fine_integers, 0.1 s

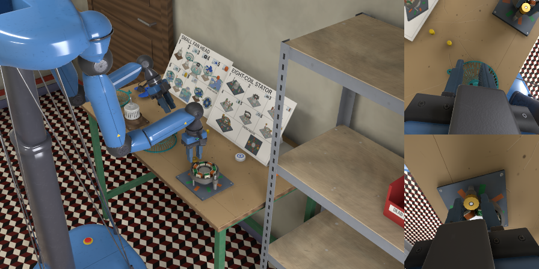R 439 -270 84, 0 0 -100, 100 -8 0, 33. L 495 -19 176, 20 -51 -84, -93 -36 0, 30. Base. Camera -590 -1649 1403, 50 65 -57, 79 -61 0
43944,-27046,8419,-23075,-21270,15,3346,49547,-1942,17638,22503,-15515,6734,2976,0,0,0

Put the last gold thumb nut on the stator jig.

43961,-27048,8389,-17586,-25994,27,3345,49556,-1941,17632,22503,-15513,6732,2976,-3,19,2
